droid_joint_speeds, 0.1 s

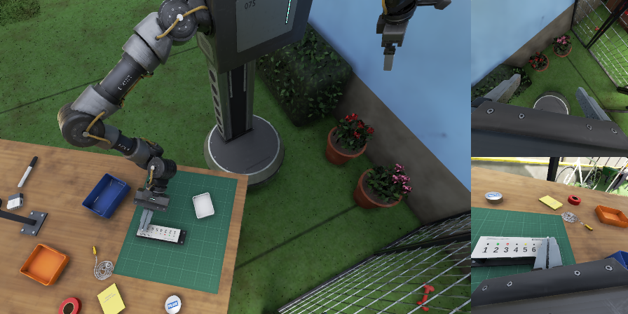R joints 42 72 -116 107 74 -73 51, 391 -634 52, 54 -70 -46, -59 -71 39, 2. L joints 147 18 -126 134 -71 28 -137, 403 267 384, 14 39 -91, 59 -77 -24, 110. Torso joints 742. Base. Camera 701 -423 883, -41 21 -89, 50 87 -3

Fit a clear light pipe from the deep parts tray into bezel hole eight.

[0.00, -0.02, 0.01, -0.02, -0.02, -0.01, 0.02, 1.00, 0.00, 0.00, 0.00, 0.00, 0.00, 0.00, 0.00, 0.00, 0.000, 0.000, 0.000, 0.00]
